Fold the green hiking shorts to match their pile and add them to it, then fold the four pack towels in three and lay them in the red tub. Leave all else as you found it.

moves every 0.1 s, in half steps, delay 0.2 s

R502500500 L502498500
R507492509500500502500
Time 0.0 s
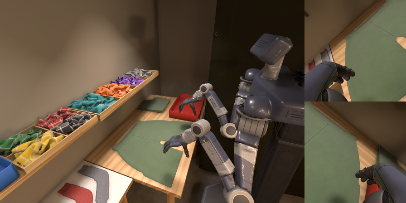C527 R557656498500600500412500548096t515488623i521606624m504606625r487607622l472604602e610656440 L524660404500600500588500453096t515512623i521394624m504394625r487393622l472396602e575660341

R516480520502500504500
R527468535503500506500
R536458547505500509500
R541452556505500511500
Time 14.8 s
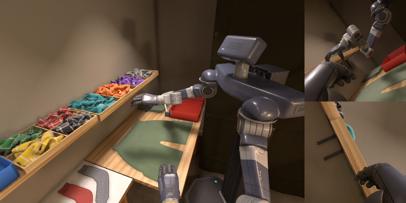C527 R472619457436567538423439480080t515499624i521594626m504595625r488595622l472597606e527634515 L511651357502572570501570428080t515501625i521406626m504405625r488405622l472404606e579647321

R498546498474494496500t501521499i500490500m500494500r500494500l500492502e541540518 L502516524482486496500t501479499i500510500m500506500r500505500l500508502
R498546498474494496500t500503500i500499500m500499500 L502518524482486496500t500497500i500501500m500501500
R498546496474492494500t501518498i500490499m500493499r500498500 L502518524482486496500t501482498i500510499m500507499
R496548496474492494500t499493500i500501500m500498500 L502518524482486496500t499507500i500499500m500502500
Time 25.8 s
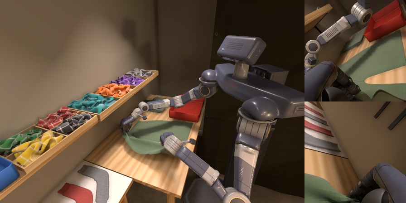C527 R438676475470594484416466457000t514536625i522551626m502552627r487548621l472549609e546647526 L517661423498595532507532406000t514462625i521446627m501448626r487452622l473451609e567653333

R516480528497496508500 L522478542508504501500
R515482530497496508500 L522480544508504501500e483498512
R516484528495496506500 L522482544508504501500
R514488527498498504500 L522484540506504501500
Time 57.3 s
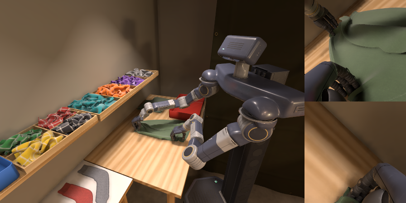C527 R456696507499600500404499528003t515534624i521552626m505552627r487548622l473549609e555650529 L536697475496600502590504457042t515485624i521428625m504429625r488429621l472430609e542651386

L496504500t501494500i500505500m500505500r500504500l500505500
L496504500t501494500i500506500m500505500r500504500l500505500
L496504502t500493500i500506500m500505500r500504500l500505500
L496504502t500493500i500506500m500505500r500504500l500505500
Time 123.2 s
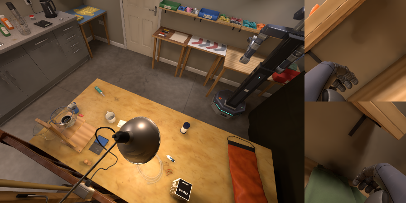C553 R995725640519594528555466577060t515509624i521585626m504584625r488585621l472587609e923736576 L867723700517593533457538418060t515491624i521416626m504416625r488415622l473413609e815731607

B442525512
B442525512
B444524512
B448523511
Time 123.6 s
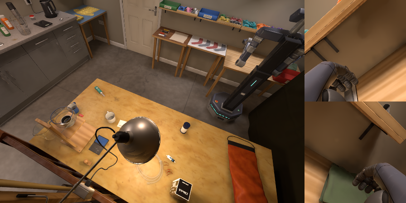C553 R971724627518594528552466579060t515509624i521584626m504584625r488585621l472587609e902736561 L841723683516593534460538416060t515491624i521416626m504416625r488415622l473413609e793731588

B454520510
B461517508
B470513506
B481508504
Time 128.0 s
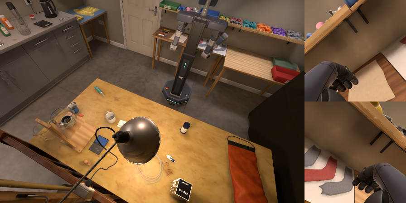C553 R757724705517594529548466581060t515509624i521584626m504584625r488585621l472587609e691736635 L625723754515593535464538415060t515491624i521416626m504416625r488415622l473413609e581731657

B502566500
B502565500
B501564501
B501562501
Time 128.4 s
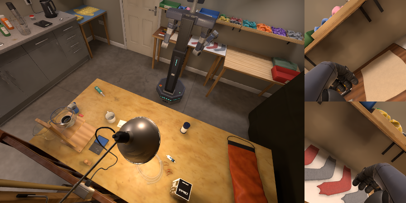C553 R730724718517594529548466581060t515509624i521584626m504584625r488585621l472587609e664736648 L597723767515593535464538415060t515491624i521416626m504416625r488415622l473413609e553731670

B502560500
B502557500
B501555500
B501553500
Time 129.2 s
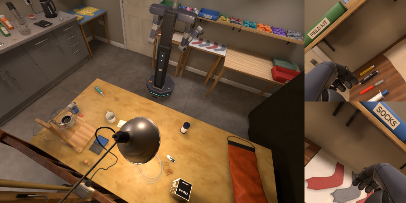C553 R684724739517594529548466581060t515509624i521584626m504584625r488585621l472587609e619736669 L552723788515593535464538415060t515491624i521416626m504416625r488415622l473413609e508731691

B501538500
B501536500
B501532501
B501528501
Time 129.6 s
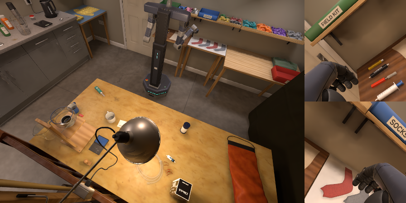C553 R669724746517594529548466581060t515509624i521584626m504584625r488585621l472587609e603736677 L537723796515593535464538415060t515491624i521416626m504416625r488415622l473413609e493731699

B500525500
B500522500
B501518500
B501515500
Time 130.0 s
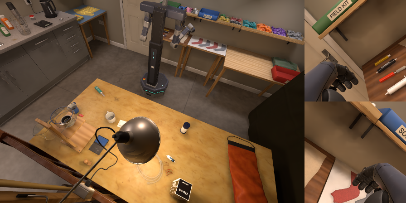C553 R658724751517594529548466581060t515509624i521584626m504584625r488585621l472587609e592736682 L526723800515593535464538414060t515491624i521416626m504416625r488415622l473413609e482731703

B500511500
B500507500
hold
hold
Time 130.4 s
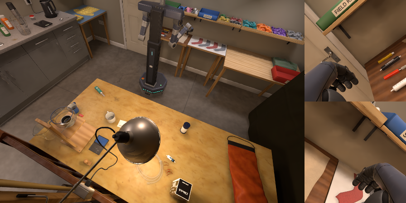C553 R654724754517594529548466581060t515509624i521584626m504584625r488585621l472587609e588736684 L521723803515593535464538414060t515491624i521416626m504416625r488415622l473413609e478731706

hold
hold
hold
hold
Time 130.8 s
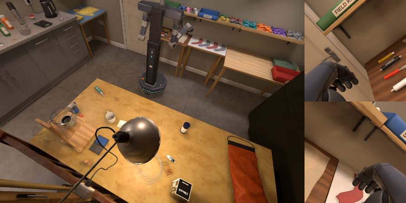C553 R654725754517594529548466581060t515509624i521584626m504584625r488585621l472587609e588736684 L522723803514593535464538415060t515491624i521416626m504416625r488415622l473413609e478731706

B500500501
B500500504
B500500508
B500500511
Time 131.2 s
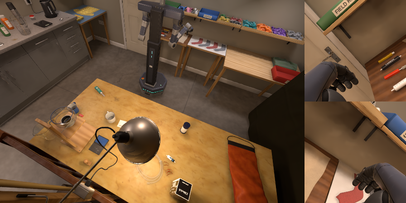C553 R654724754517594529547466581060t515509624i521584626m504584625r488585621l472587609e588736684 L521723803514593535465538414060t515491624i521416626m504416625r488415622l473413609e478731705

B500500515
B500500519
B500500523
B500500526
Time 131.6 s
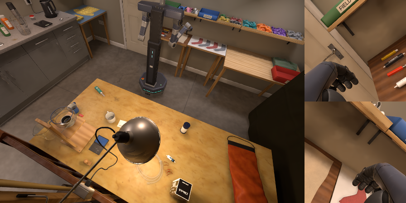C553 R650724760515594530544466583060t515509624i521585626m504584625r488585621l472587609e588736687 L516723802513593535469538413060t515491624i521416626m504416625r488415622l473413609e477731703

B500500530
B500500534
B500500537
B500500540
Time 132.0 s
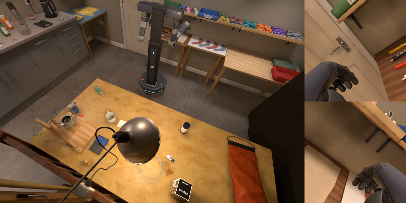C553 R643724770513594531536466587060t515509624i521584626m504584625r488585621l472587609e588736692 L505723800509593536477538410060t515491624i521416626m504416625r488415622l473413609e476731697

B500500543
B500500547
B500500550
B500500553
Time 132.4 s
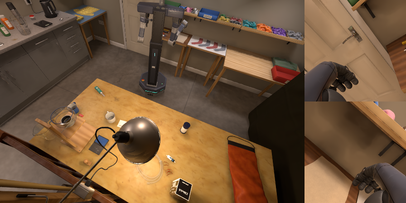C553 R632724784508594533524466591060t515509624i521584626m504584625r488585621l472587609e587736699 L491723795504593537489538408060t515491624i521416626m504416625r488415622l473413609e475731689

B500500556
B500500559
B500500562
B500500564
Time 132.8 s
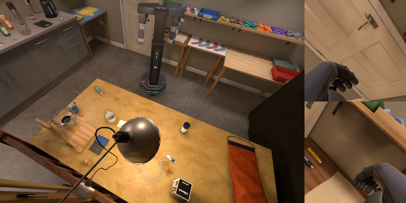C553 R614724799502594534508466594060t515509624i521585626m504584625r488585621l472587609e584736708 L473723785498593538505538407060t515491624i521416626m504416625r488415622l473413609e476731679

B500500566
B500500569
B500500571
B500500573
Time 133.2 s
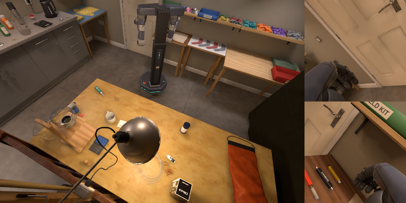C553 R589725813496594533488466593060t515509624i521585626m504584625r488585621l472587609e579736717 L454723771490593536524538411060t515491624i521416626m504416625r488415622l473413609e479731667

B500500575
B500500577
B500500578
B500500580
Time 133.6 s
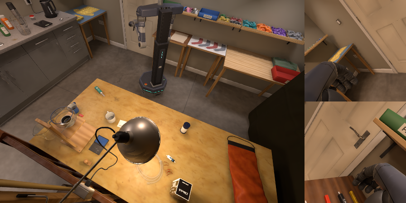C553 R559725822488594531467466588060t515509624i521584626m504584625r488585621l472587609e571736727 L437723750482593533544538419060t515491624i521416626m504416625r488415622l473413609e485731655

B500500581
B500500582
B500500583
B500500584
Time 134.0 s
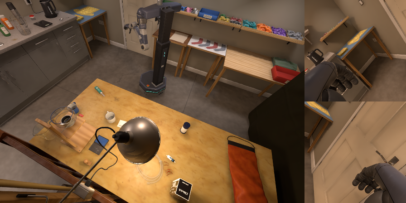C553 R525725824480594527446466577060t515509624i521584626m504584625r488585621l472587609e561736735 L425723723474593528563538432060t515491624i521416626m504416625r488415622l473413609e495731644

B500500585
B500500585
B500500585
B500500585
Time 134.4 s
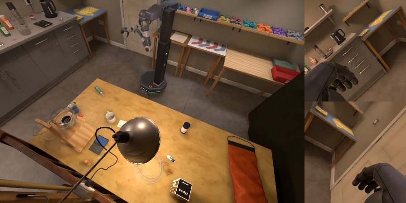C553 R489725816474594521428466560060t515509624i521585626m504584625r488585621l472587609e548736740 L420723694468593520579538451060t515491624i521416626m504416625r488415622l473413609e509731635

B500500585
B500500585
B500500585
B500500585
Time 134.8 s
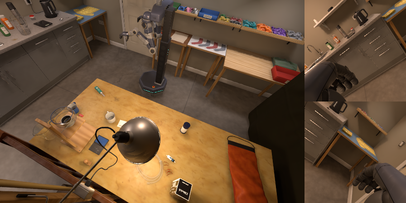C553 R457725800469594514414466539060t515509624i521585626m504584625r488585621l472587609e534736742 L423723663464593511589538474060t515491624i521416626m504416625r488415622l473413609e524731630

B500500584
B500500583
B500500581
B500500580
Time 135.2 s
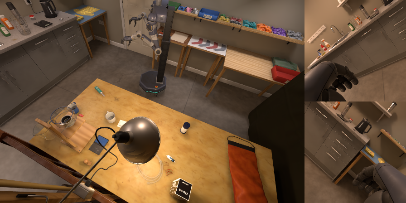C553 R431724776467594505407466515060t515509624i521584626m504584625r488585621l472587609e520736740 L433723635462593501593538498060t515491624i521416626m504416625r488415622l473413609e539731629

B500500579
B500500578
B500500576
B500500574
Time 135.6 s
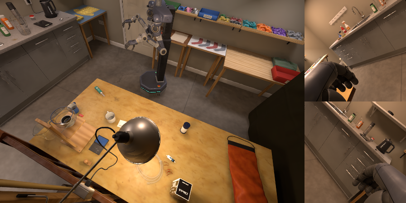C553 R413724748466594497406466492060t515509624i521585626m504584625r488585621l472587609e508736734 L449723611463593492590538520060t515491624i521416626m504416625r488415622l473413609e554731632

B500500572
B500500570
B500500568
B500500566
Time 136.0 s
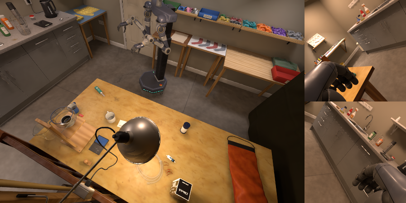C553 R402724719468594489410466471060t515509624i521585626m504584625r488585621l472587609e498736727 L469723594466593484583538540060t515491624i521416626m504416625r488415622l473413609e566731638

B500500563
B500500560
B500500557
B500500554
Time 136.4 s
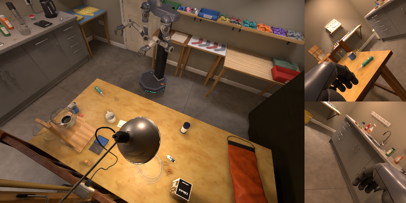C553 R399724692471594483418466454060t515509624i521585626m504584625r488585621l472587609e491736719 L489723583470593477574538556060t515491624i521416626m504416625r488415622l473413609e575731645

B500500552
B500500549
B500500545
B500500542
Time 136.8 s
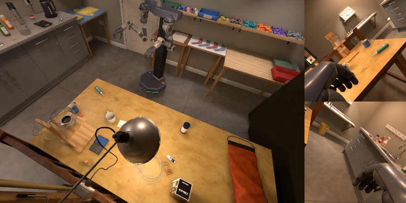C553 R400724670474594479426466441060t515509624i521584626m504584625r488585621l472587609e487736712 L507723577474593473564538567060t515491624i521416626m504416625r488415622l473413609e582731652

B500500539
B500500535
B500500532
B500500528
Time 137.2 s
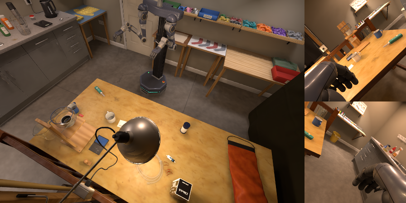C553 R404724654477594476434466433060t515509624i521584626m504584625r488585621l472587609e484736706 L520723574478593470555538574060t515491624i521416626m504416625r488415622l473413609e586731658

B500500525
B500500521
B500500517
B500500513
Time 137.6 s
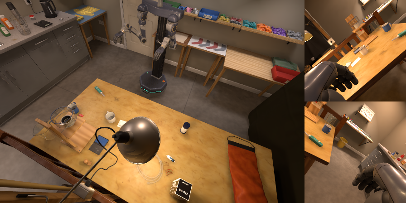C553 R407724643479594474440466428060t515509624i521585626m504584625r488585621l472587609e483736701 L530723574480593468549538579060t515491624i521416626m504416625r488415622l473413609e588731662

B500500510
B500500506
hold
hold
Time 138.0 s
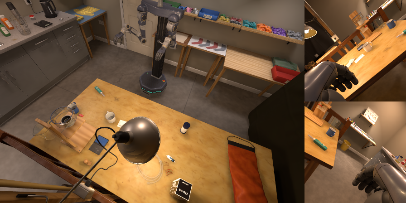C553 R408724639479594473442466426060t515509624i521585626m504584625r488585621l472587609e483736700 L533723574481593467546538580060t515491624i521416626m504416625r488415622l473413609e589731664

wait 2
R502498498500498502500
R502494494499494506500
R503492488499492508500
R503490484499488512500
R506488478501484516500
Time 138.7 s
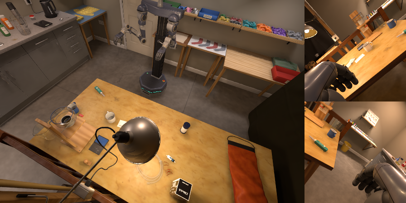C553 R408724638477593472445464424060t515509624i521584626m504584625r488585621l472587609e483736700 L533723574481593467547538580060t515491624i521416626m504416625r488415622l473413609e589731664

R506484474500482520500
R509480469498480524500
R511478465498478528500
R511474461497476530500
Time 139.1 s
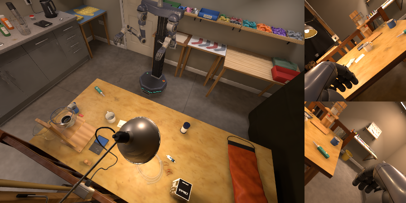C553 R409721633469590469460458418060t515509624i521585626m504584625r488585621l472587609e482736700 L533723574481593467547538580060t515491624i521416626m504416625r488415622l473413609e589731664

R513470459495474534500
R518466455495472538500
R520462454494474542500
R522458452492474546500
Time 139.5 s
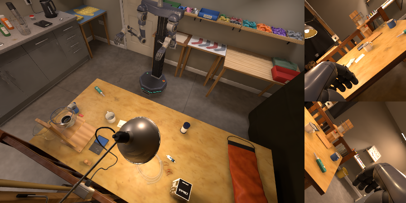C553 R411714623455580460488450414060t515509624i521585626m504584625r488585621l472587609e481736700 L533723574481593467547538580060t515491624i521416626m504416625r488415622l473413609e589731664

R524454452490476547500
R528450452488478549500
R532448455488480551500e492500505
R534446457486482551500e489500507
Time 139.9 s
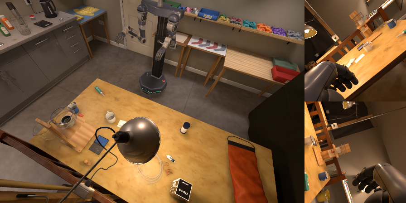C553 R415704611439558445523447418060t515509624i521585626m504584625r488585621l472587609e481736700 L533723574481593467547538580060t515491624i521416626m504416625r488415622l473413609e589731664

R536442459483484555500
R539442461481488555500
R539442465482494553500
R536444473480498550500
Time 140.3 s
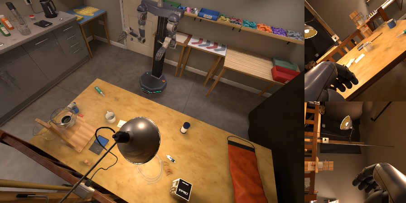C553 R422691600431524432553454429060t515509624i521585626m504584625r488585621l472587609e479736700 L533723574481593467546538580060t515491624i521416626m504416625r488415622l473413609e589731664

R538446479480502550500
R536450483480508548500e490500505
R533452489482512545500e486500505
R529458494484516543500e488500503
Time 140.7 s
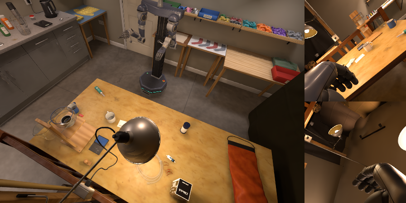C553 R431677594429486431569468435060t515509624i521585626m504584625r488585621l472587609e477736701 L533723574481593467547538580060t515491624i521416626m504416625r488415622l473413609e589731664

R531462495485518539500e488500501
R526468498487524535500e486500501
R524472502489526531500e482498500
R518474505490528525500e476498500
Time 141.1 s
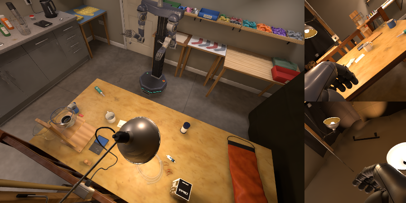C553 R437667593429457444568480429060t515509624i521585626m504584625r488585621l472587609e475736701 L533723574481593467546538580060t515491624i521416626m504416625r488415622l473413609e589731664

R507478507491526511500e460496497
R493484507491516491500e438492495
R477490508489500469500e422486495
R469496505486484451500e416478497
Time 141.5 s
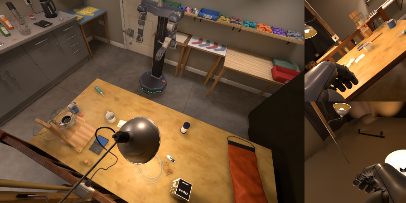C553 R439662594426444462555483418060t515509624i521585626m504584625r488585621l472587609e466735700 L533723574481593467546538580060t515491624i521416626m504416625r488415622l473413609e589731664

R470498501485474441500e414470501
R474502500483468436500e413464503
R480506498486466433500e417458509
R484514497490468433500e421454511
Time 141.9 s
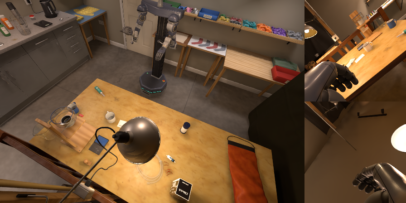C553 R432662594415471456553453429060t515509624i521585626m504584625r488585621l472587609e447729700 L533723574481593467547538580060t515491624i521416626m504416625r488415622l473413609e589731664

R488520497493472437500e427450514
R490526499497476440500e432448516
R494532501501482440500e440446517
R496536506505486442500e446444520
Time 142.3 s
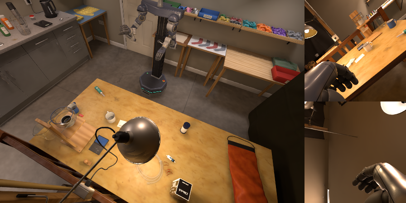C553 R429668592423509437537426444060t515509624i521585626m504584625r488585621l472587609e430718704 L533723574481593467547538580060t515491624i521416626m504416625r488415622l473413609e589731664

R495540510507490446500e452444520
R495540514508496451500e458446521
R495540516510500455500e464448519
R495540518510502459500e468450519
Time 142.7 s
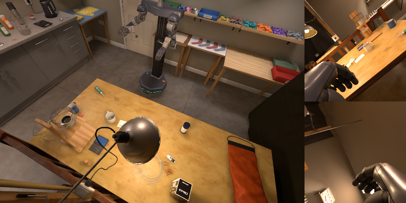C553 R428678593440542431508418443060t515509624i521585626m504584625r488585621l472587609e420706708 L533723574481593467547538580060t515491624i521416626m504416625r488415622l473413609e589731664

R494538522509504463500e474454518
R494536524511506467500e479456516
R494532522510508473500e481460512
R496526520508508477500e485466511
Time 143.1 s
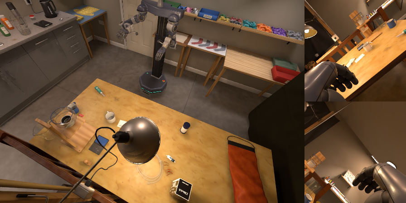C553 R427688598456563436481424438060t515509624i521585626m504584625r488585621l472587609e414696713 L533723574481593467547538580060t515491624i521416626m504416625r488415622l473413609e589731664

R496524520508506481500e491472509
R496518518505506484500e491476509
R497512514505506488500e492480505
R499508510505504492500e496486502
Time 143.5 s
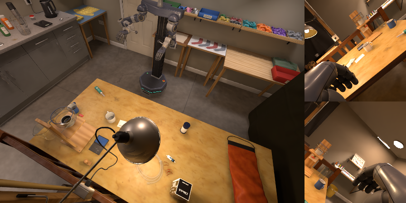C553 R425694602464574443465432435060t515509624i521585626m504584625r488585621l472587609e412689715 L533723574481593467547538580060t515491624i521416626m504416625r488415622l473413609e589731664

R502504504502502496500e498494500
R502502502e498498500
hold
hold
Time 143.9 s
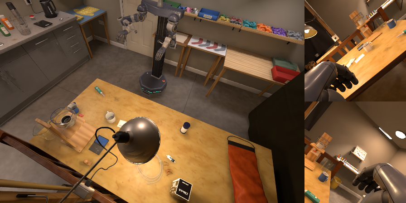C553 R425696604467577445460436434060t515509624i521585626m504584625r488585621l472587609e411688716 L533723574481593467547538580060t515491624i521416626m504416625r488415622l473413609e589731664

hold
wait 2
R504498500
hold
hold
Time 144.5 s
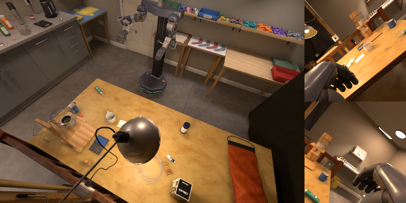C553 R425696604467577445460436434060t515509624i521585626m504584625r488585621l472587609e411688715 L533723574481593467547538580060t515491624i521416626m504416625r488415622l473413609e589731664

L495490494498500502500
L485478485494500503500
L474466476490500505500
L466458469487502507500
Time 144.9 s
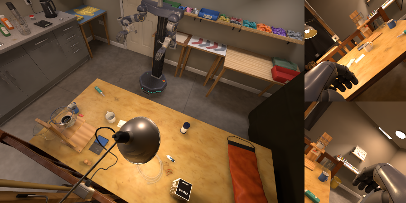C553 R425696604467577445460436434060t515509624i521585626m504584625r488585621l472587609e411688715 L532722572480592466546539580060t515491624i521416626m504416625r488415622l473413609e586732661

L463452465487502509500
L461448461485500511500
L461446461483500511500
L461448461485502509500
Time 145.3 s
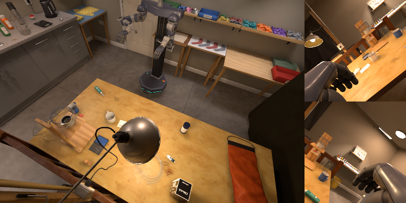C553 R425696604467577445460436434060t515509624i521585626m504584625r488585621l472587609e411688715 L524712564475587458544549575060t515491624i521416626m504416625r488415622l473413609e574736651

L463450463485502509500
L467456467485500509500
L474466476489500507500
L481474482492500505500
